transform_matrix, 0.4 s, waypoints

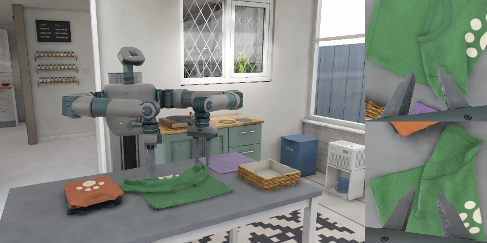R 685 -5 93, 0 0 -100, -97 24 0, 45. L 635 235 93, 0 0 -100, -74 -67 0, 45. Base. Camera 1800 -228 517, -94 30 -19, 31 95 -1
right matrix: -0.242 -0.970 0.000 0.685 -0.970 0.242 0.000 -0.005 0.000 0.000 -1.000 0.093; gripper: 0.045
left matrix: 0.670 -0.743 0.004 0.635 -0.743 -0.670 0.001 0.235 0.002 -0.003 -1.000 0.093; gripper: 0.045
base: 0.000 0.000 0.000

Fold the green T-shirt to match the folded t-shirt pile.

right matrix: -0.234 -0.972 -0.021 0.690 -0.972 0.234 0.002 -0.002 0.003 0.021 -1.000 0.061; gripper: 0.034
left matrix: 0.696 -0.717 -0.013 0.635 -0.718 -0.696 -0.013 0.237 0.000 0.019 -1.000 0.061; gripper: 0.034
